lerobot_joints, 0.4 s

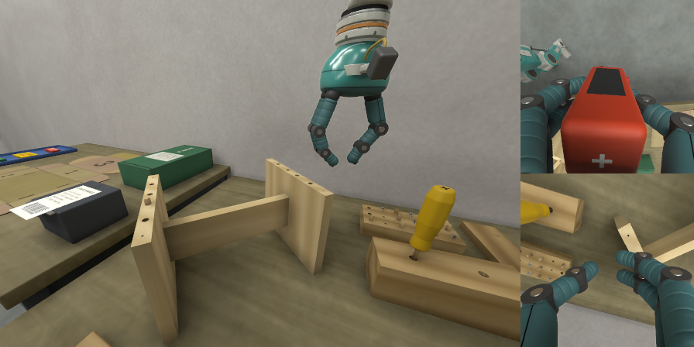R joints 88 49 -62 93 89 -98 -26, 488 -131 985, 0 -2 -100, 3 100 -2, 18, tips 0 -18 145, 12 17 147, -12 17 146. L joints 100 142 -74 119 -65 106 59, 167 527 1134, -2 1 -100, 54 84 -1, 35, tips 0 25 144, 12 -27 146, -12 -27 146. Torso joints 477. Base. Head 0 22. Camera 201 0 1068, 93 0 -38, 0 -100 0
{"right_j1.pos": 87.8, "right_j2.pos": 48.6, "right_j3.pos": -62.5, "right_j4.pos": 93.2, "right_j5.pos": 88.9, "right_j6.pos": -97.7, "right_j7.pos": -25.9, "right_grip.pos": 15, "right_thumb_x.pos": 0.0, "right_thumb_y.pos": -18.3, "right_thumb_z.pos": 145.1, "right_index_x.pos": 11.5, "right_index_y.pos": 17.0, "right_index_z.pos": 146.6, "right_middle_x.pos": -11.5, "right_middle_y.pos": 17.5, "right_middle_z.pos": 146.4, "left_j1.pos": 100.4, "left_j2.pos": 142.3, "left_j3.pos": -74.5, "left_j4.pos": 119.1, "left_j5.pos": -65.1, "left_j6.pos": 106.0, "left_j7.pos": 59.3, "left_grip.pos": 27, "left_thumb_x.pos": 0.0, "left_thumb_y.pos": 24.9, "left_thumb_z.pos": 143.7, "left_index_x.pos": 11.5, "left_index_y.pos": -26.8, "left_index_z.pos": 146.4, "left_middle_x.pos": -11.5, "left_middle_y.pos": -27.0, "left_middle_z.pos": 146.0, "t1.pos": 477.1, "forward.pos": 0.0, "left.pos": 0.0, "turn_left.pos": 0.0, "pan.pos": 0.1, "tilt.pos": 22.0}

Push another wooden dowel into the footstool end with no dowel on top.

{"right_j1.pos": 81.6, "right_j2.pos": 58.3, "right_j3.pos": -60.6, "right_j4.pos": 90.8, "right_j5.pos": 87.9, "right_j6.pos": -95.2, "right_j7.pos": -30.6, "right_grip.pos": 15, "right_thumb_x.pos": 0.0, "right_thumb_y.pos": -18.4, "right_thumb_z.pos": 145.0, "right_index_x.pos": 11.5, "right_index_y.pos": 17.8, "right_index_z.pos": 146.7, "right_middle_x.pos": -11.5, "right_middle_y.pos": 17.6, "right_middle_z.pos": 146.3, "left_j1.pos": 100.3, "left_j2.pos": 142.1, "left_j3.pos": -74.3, "left_j4.pos": 119.0, "left_j5.pos": -65.1, "left_j6.pos": 106.2, "left_j7.pos": 59.4, "left_grip.pos": 16, "left_thumb_x.pos": 0.0, "left_thumb_y.pos": -19.1, "left_thumb_z.pos": 116.7, "left_index_x.pos": 11.5, "left_index_y.pos": 11.2, "left_index_z.pos": 130.0, "left_middle_x.pos": -11.5, "left_middle_y.pos": 13.6, "left_middle_z.pos": 126.0, "t1.pos": 477.1, "forward.pos": 0.1, "left.pos": 0.0, "turn_left.pos": 0.0, "pan.pos": 0.1, "tilt.pos": 22.0}
